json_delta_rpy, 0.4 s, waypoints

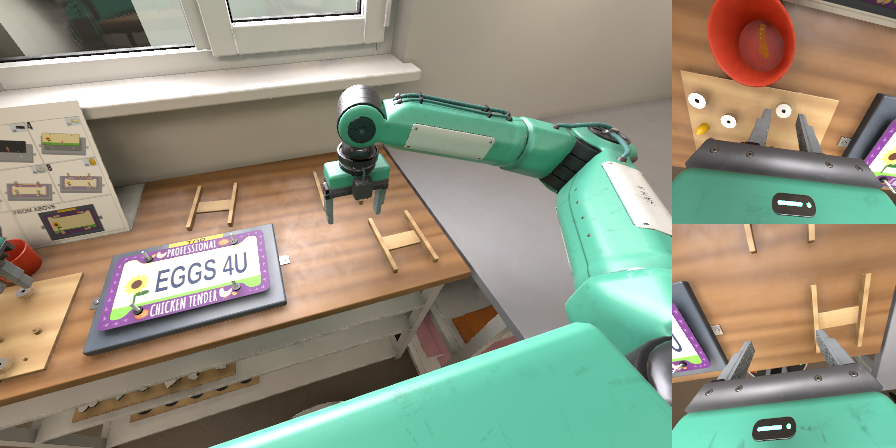R 500 -167 117, 0 -1 -100, 0 -100 0, 92. L 559 513 50, 1 -1 -100, 0 -100 1, 37. Base. Head -16 48. Camera 130 -21 523, 64 -19 -75, -28 -96 0

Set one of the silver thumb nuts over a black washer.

{"right": {"position": {"x": 0.0, "y": 0.1, "z": 0.0}}, "left": {"position": {"x": 0.8, "y": 1.0, "z": -31.2}}, "head": {"pan": -0.1, "tilt": 0.0}}
